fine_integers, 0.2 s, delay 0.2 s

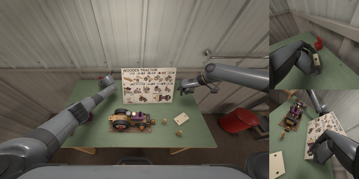R 522 -322 1014, 0 0 -100, 34 94 0, 0, tips 24 44 81, 23 47 124, 6 44 75, -13 40 67. L 750 270 864, 42 -14 -90, -22 -98 5, 36, tips 17 -11 123, 27 -82 125, 6 -44 75, -13 -40 67. Base. Head 0 50. Camera 127 0 1528, 64 0 -77, 0 -100 0
52241,-32230,101383,5468,30900,48,0,2384,4423,8058,2350,4732,12387,560,4375,7499,-1311,4032,6689,74967,26960,86377,29554,-3054,6706,3554,1667,-1080,12347,2676,-8203,12458,560,-4364,7480,-1307,-3999,6706,0,0,0,16,8725

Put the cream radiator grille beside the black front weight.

52241,-32229,101375,5468,30903,50,0,2358,4372,7999,2353,4657,12361,560,4412,7529,-1300,3959,6713,74981,26932,86388,29555,-3055,6705,1257,1758,-2660,12260,2523,-6749,12378,560,-4364,7184,-1307,-4000,6412,9,0,0,16,8736
